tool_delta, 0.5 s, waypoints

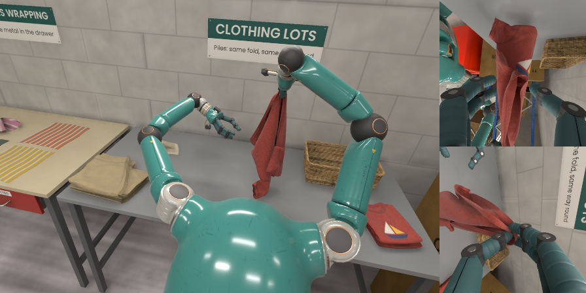R 249 304 926, 18 62 76, 17 -78 60, 0, tips 0 -8 145, 12 1 146, -12 4 146. L 87 538 1017, 79 42 -45, 48 2 87, 52, tips 0 35 145, 12 -34 147, -12 -34 147. Base. Camera 828, 2 52 85, 100 -4 0

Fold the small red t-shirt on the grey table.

R500500500500500500501t500524486i500481489m500481489 L479519555505496504501t500501500i500500500m500499500 B500500500
